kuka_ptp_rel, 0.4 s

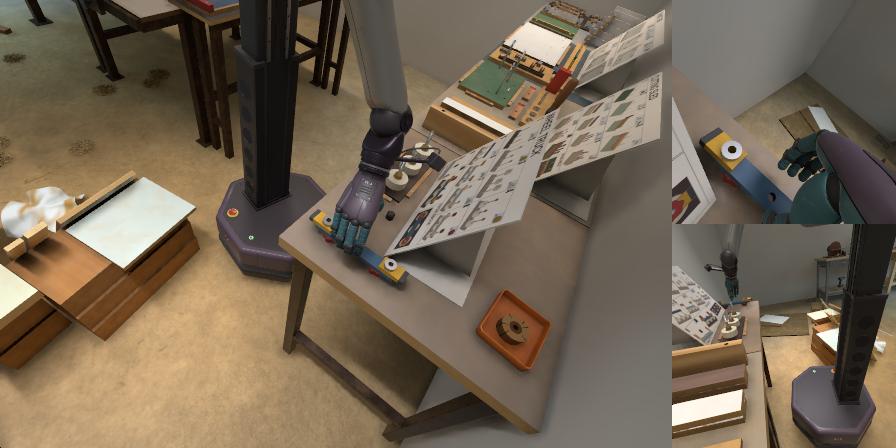R joints 34 82 25 84 54 -44 -32, 584 -202 885, 12 3 -99, 45 -89 2, 47, tips 15 16 124, 21 78 126, 4 78 125, -13 79 122, -27 80 109. Torso joints 932. Base. Camera 790 -553 1412, -39 49 -78, 62 77 17

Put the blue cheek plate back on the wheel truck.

PTP_REL {A1 -1.01, A2 4.01, A3 -0.82, A4 -3.55, A5 -1.55, A6 -0.06, A7 1.86}
GRIP(47.1)
